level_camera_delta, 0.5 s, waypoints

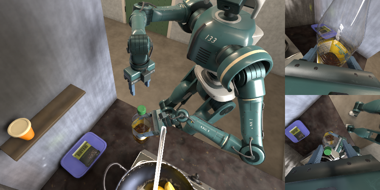R -2 540 455, 2 100 0, 78 -1 63, 64. L -2 752 389, -93 35 -10, -10 -1 99, 81. Camera 896, 1 79 61, 100 -2 0

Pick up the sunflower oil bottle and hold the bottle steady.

R500500500 L497495516500502500492
